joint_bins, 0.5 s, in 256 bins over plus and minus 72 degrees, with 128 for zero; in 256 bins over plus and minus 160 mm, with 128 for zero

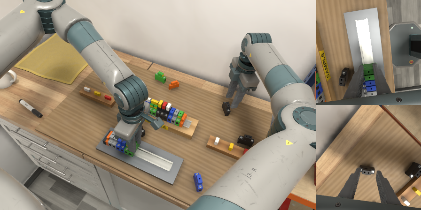R joints 91 26 -96 58 -87 85 -96, 778 -248 90, 1 0 -100, -79 -61 -1, 44. L joints 98 11 -106 121 -90 74 23, 426 -24 74, 0 0 -100, -100 -7 0, 25. Torso joints 731. Base. Camera 120 -258 748, 57 29 -77, 49 -87 4

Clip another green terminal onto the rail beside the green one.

128 129 128 129 128 128 129 87 131 128 131 129 131 130 128 1 128 128 128 128
